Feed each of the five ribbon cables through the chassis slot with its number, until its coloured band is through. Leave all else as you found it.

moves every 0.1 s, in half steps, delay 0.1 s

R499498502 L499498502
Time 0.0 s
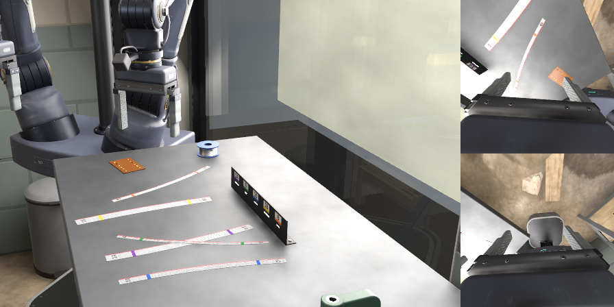C520 R376575524500600500409500541110e362508601 L456585514500600500409500541110e471503588

R500494503 L499494502
R500482503e500484500 L500482503e500484500
R499466504e500466500 L499466504e500466500
R498454503e500458500 L499454504e500458500
R499450502e500460500 L499448502e502460501
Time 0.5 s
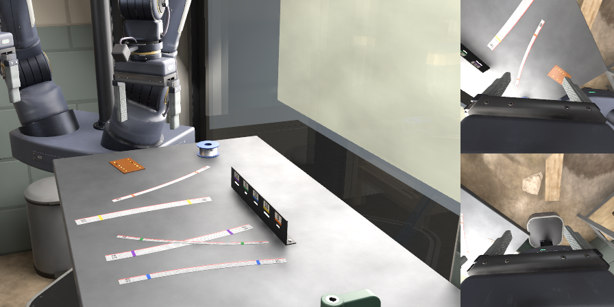C520 R376570524500600500409500541110e362504601 L456580514500600500409500541110e471500588

R499450502e500460500 L499448502e500460500
R500458503e500460500 L498458503e498460499
R500458503e500458500 L500458503e498458499
R498460503e500460500 L499460502e501460498
R498458503e500460500 L499458502e501460498
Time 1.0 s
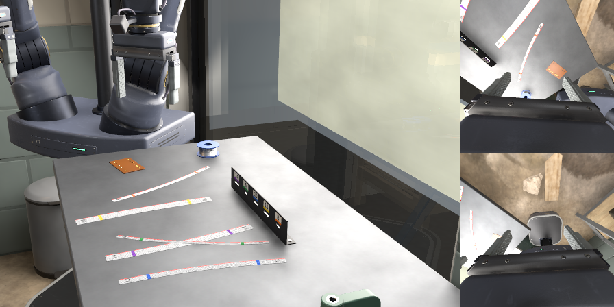C520 R376556524500600500409500541110e362491601 L456567514500600500409500541110e471486588

R498460503e500460500 L498460503e498460499
R500468503e501460498 L499466504e500458497
R500484503e501472498 L500482503e498470496
hold
R498498503
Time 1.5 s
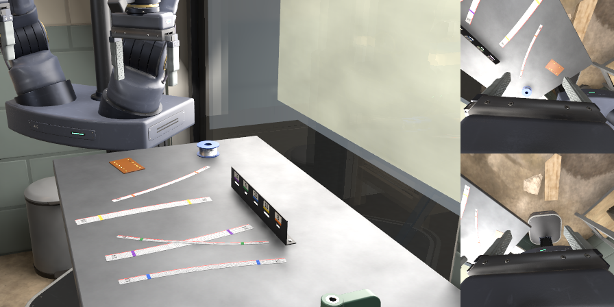C520 R376550524500600500409500541110e362483601 L456561514500600501409500541110e471478587

hold
L498496503
L498498503500500500460
L506500495500482500460
L516506482500456500460
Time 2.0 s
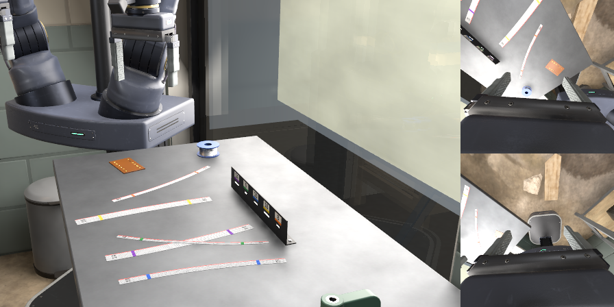C520 R376550524500600500409500541110e362483601 L457561514500600501407500537110e471478587

L532514464500442500500
L545522446498438499460
L557528433498438499460
L566532422500438500460
L570536420500440500460e492528414
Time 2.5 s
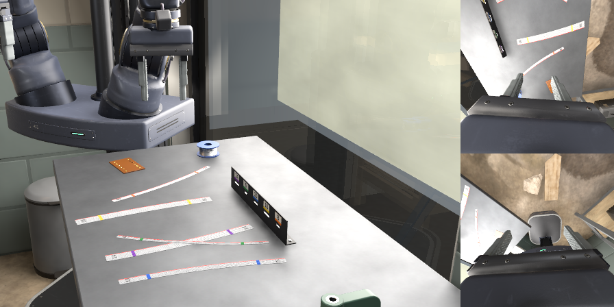C520 R376550524500600500409500541110e362483601 L468567500500600501401500485052e470480576

L570538420498440499470
L568536419498440499500
L570538420497440500500
L569540417497440500500
L568542419498440499500
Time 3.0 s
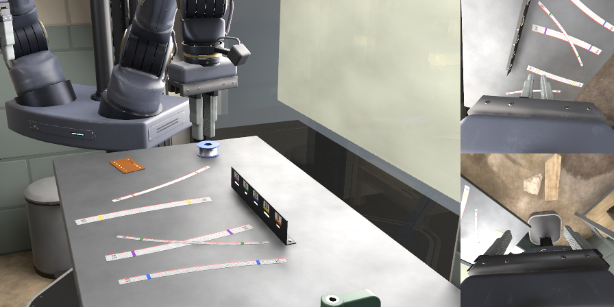C520 R376550524500600500409500541110e362483601 L488578477499600501425500434014e469492551

L567544420498440499500
L567544420498440499500
L559538431498446499500
L548532446497450498500
L538524456496454499500
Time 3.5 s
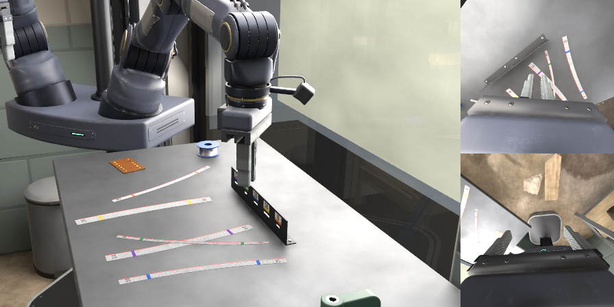C520 R376550524500600500409500541110e362483601 L506590455500600500475500403014e475523526

L528516466491452498500
L522514474488446496500
L512504487490464497500
hold
hold
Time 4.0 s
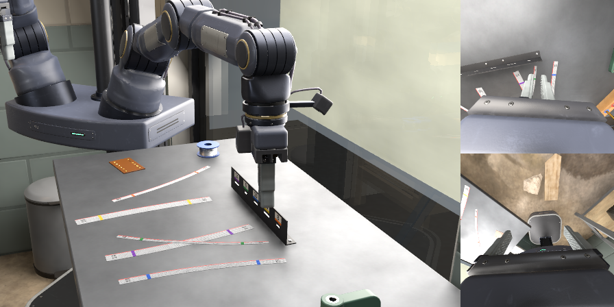C520 R376550524500600500409500541110e362483601 L512594448503600494510494401014e477533523

L498498503500500500500
hold
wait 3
L499496504
L498494506
hold
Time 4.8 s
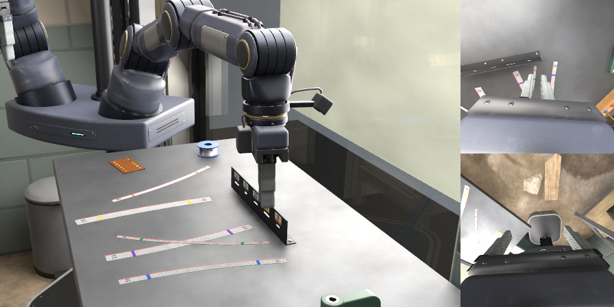C520 R376550524500600500409500541110e362483601 L511594448503600494510494401014e477533523

L496496505
hold
hold
L495508504502500501500
L488522503
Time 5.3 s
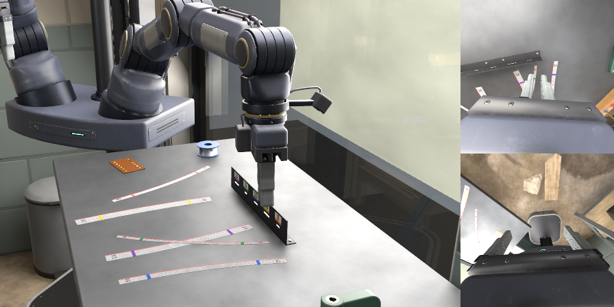C520 R376550524500600500409500541110e362483601 L511593449503600494510494401014e477532524

L482534501504500501500
L479540502
L480546503503500502500
L485542504503500502500
L490538503504500501500
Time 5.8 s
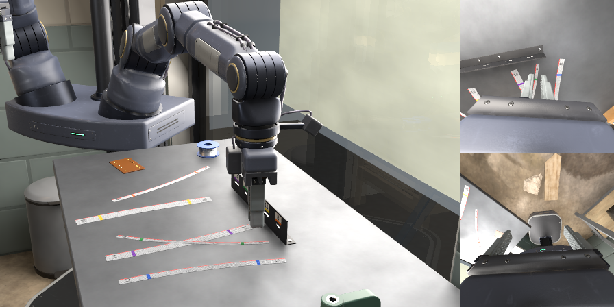C520 R376550524500600500409500541110e362483601 L507604448501600498510498400014e475537521

L493530502
L496520505502500501500
L499512504
hold
L498500503
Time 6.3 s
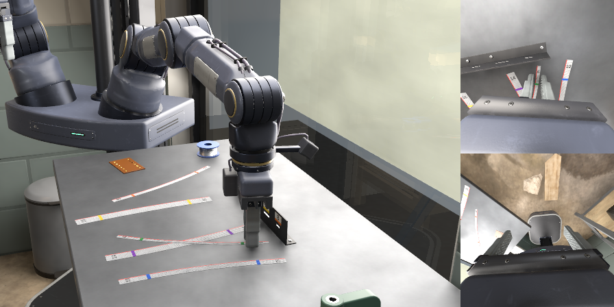C520 R376550524500600500409500541110e362483601 L506611448500600500510500400014e475541520

L498500503500500500486
hold
hold
hold
hold
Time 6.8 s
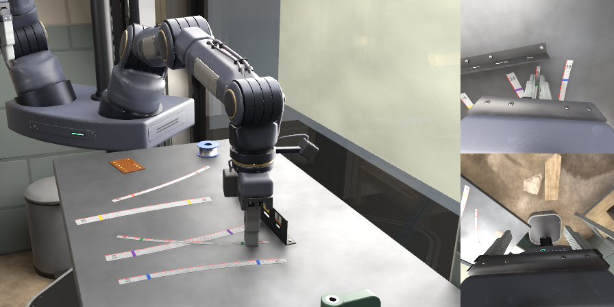C520 R376550524500600500409500541110e362483601 L506611448500600500510500400007e475542520

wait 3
L498486503
L495472506500496500500
L490462523498492499500
L484462545500488500500
L477474565500488500500
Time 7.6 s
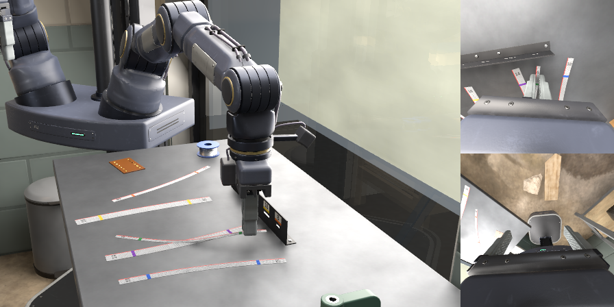C520 R376550524500600500409500541110e362483601 L504605453500600500515500401007e473528524

L471490578500488500500
L468498586500488500500
L467500590502486501500
L471500586502486501500
L474502578502488501500
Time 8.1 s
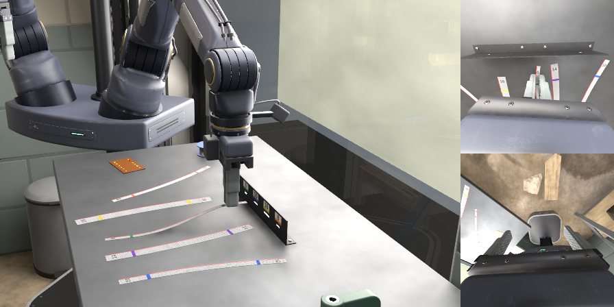C520 R376550524500600500409500541110e362483601 L497604473500600499526499403007e470508534

L486506559502488501500
L500508540500488500500
L509506522500492500500
L510502510
L506500505
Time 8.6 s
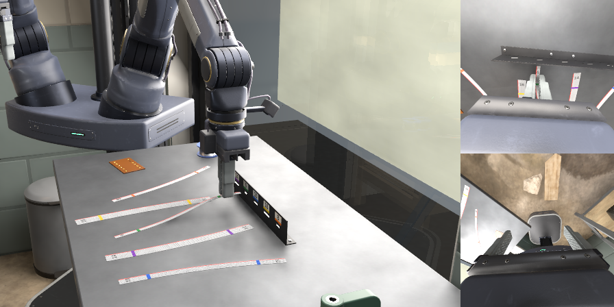C520 R376550524500600500409500541110e362483601 L496606484500600499535499406007e469500541

hold
hold
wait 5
L503498502
L509498504501498498500
L511498506
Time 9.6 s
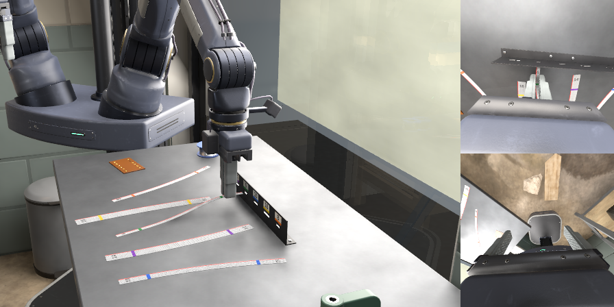C520 R376550524500600500409500541110e362483601 L497606484500600500535500406007e469500541

L511498506500500500500
L512498507
L512498507
L510496507
L510496507500500500515
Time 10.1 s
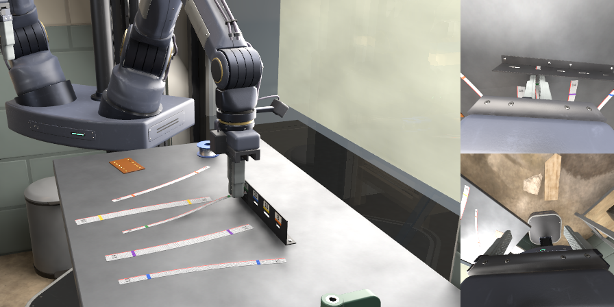C520 R376550524500600500409500541110e362483601 L500606485500600500535500406007e471500541

hold
hold
hold
hold
hold
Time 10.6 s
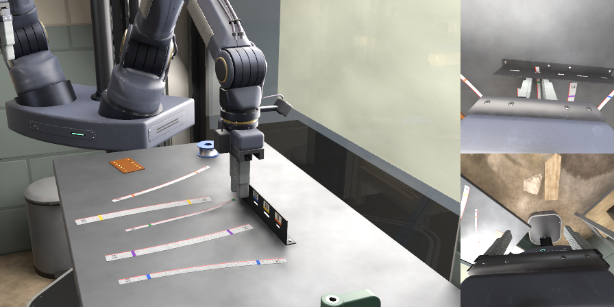C520 R376550524500600500409500541110e362483601 L501606486500600500535500406022e471500541

L499496502
L496482502
L494466501
L498456503
L506456505
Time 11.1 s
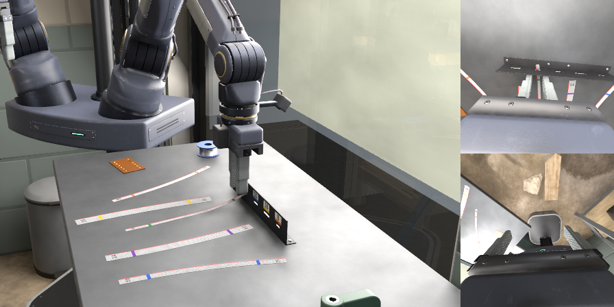C520 R376550524500600500409500541110e362483601 L501601486500600500536500407022e470498544

L523472512
L537490520
L531514518
L516532509
L502544504
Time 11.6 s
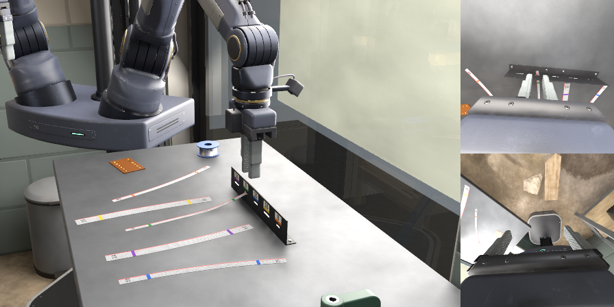C520 R376550524500600500409500541110e362483601 L507599489500600500535500406022e473498544

L498544503
L496526502
L499508502
hold
hold
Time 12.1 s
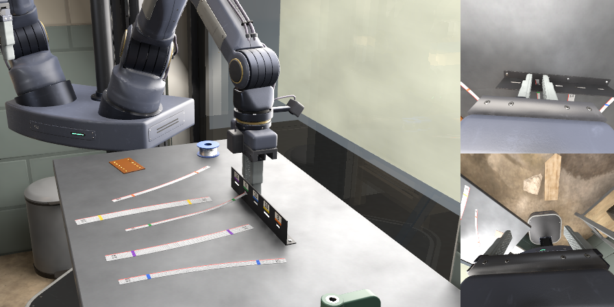C520 R376550524500600500409500541110e362483601 L507607489500600500535500406022e473501542

L499496502498500499479
hold
L500498503500500500500
hold
L498498503
hold
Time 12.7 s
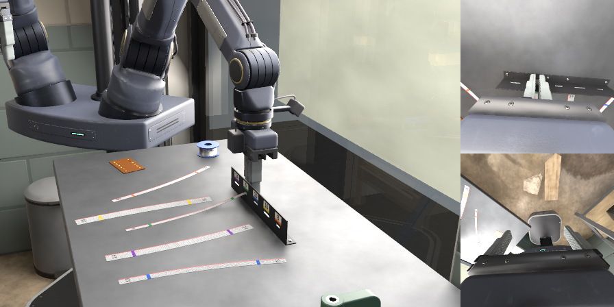C520 R376550524500600500409500541110e362483601 L507607488500600500535500407007e473501542

L499498504
L506496505
L517494508
L533494512
L545496516
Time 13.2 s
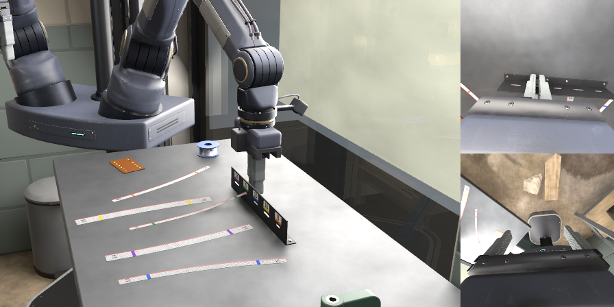C520 R376550524500600500409500541110e362483601 L511606490500600500535500406007e475501542

L550498520
L550498520
L540498517
L526498512
L511498508
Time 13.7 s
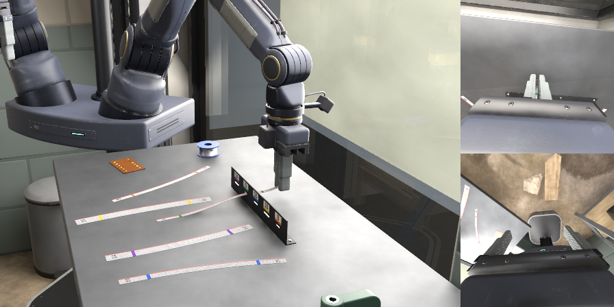C520 R376550524500600500409500541110e362483601 L523606494500600500535500406007e480504543

hold
hold
hold
L499498502500500500515
hold
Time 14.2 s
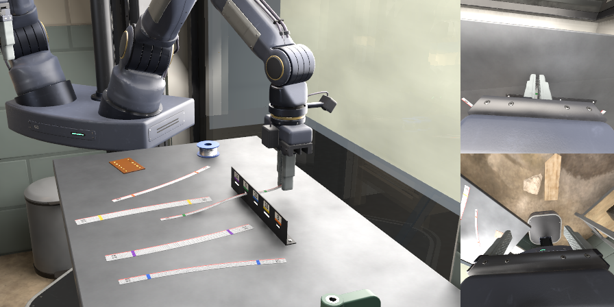C520 R376550524500600500409500541110e362483601 L523606494500600500535500406007e480504543

hold
hold
hold
hold
L500490503
L500476503
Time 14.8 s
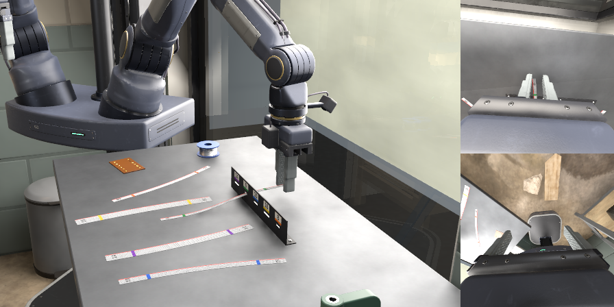C520 R376550524500600500409500541110e362483601 L523607494500600500535500406022e480504543

L498460496500502500500
L496444485500504500500
L497450460500506500479
L495474429498508499500
L494498408500510500500
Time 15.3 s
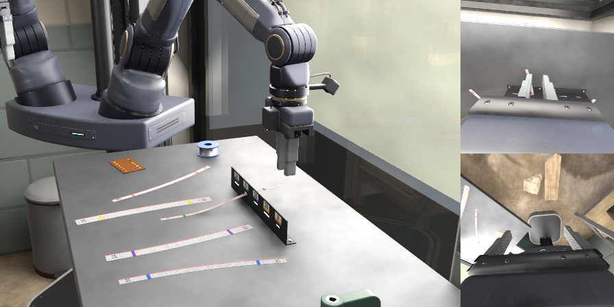C520 R376550524500600500409500541110e362483601 L523596489500600500533500406022e479502544

L493504402500510500500
L493502410500508500500
L495500424497508500500
L497500430497506500500
L495500426489506494500
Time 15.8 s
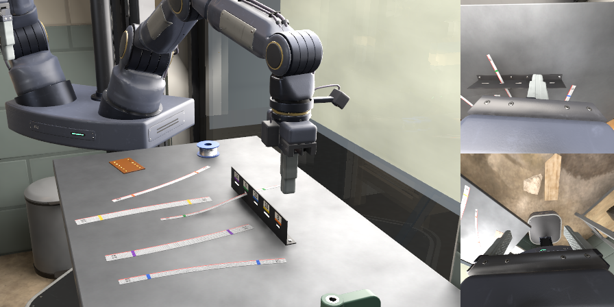C520 R376550524500600500409500541110e362483601 L521596465500600501525501403000e480522530

L493500412477508488500
L493496410469510484500
L494496418469510484500
L497496433472510484500
L498496456480508487500
